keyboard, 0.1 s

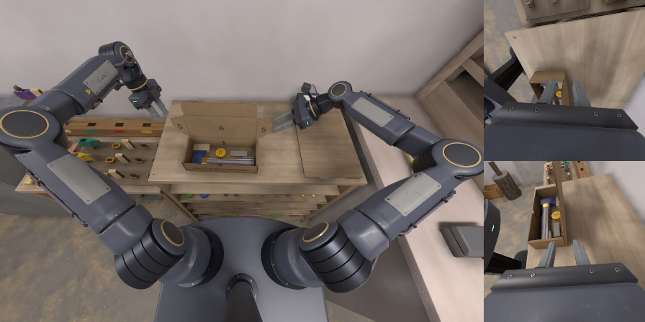R 143 528 472, -79 62 0, 5 6 100, 34. L -313 515 506, 25 96 -11, 23 5 97, 34. Base. Head 1 60. Camera 693, 0 87 50, 100 0 0

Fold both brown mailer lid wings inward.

R> a7 f5 x8 L> d13 f4 s3 x8
